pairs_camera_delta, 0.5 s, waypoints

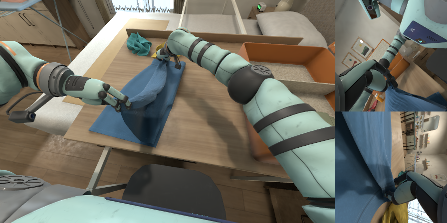R -10 -278 606, 23 -8 97, -96 -18 21, 0, tips 16 37 102, 18 50 106, 1 45 104. L -112 -7 277, 50 44 75, -86 16 48, 0, tips 0 -47 97, 16 -28 97, 8 -50 106. Base. Head 9 49. Camera 421, -3 -50 -86

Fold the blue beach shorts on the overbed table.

R: position x=+0 y=-1 z=+1 rotation rx=+0.0 ry=+0.1 rz=+0.0 thumb thumb_x=+3 thumb_y=+33 thumb_z=-22 index index_x=-3 index_y=-27 index_z=-15 middle middle_x=+3 middle_y=-10 middle_z=-6 | L: position x=-68 y=+21 z=+64 rotation rx=+1.5 ry=-1.8 rz=-0.6 thumb thumb_x=+17 thumb_y=-24 thumb_z=-17 index index_x=+0 index_y=+5 index_z=-3 middle middle_x=-4 middle_y=+17 middle_z=-9 | base forward=+0 left=+0 turn_left=+0.0
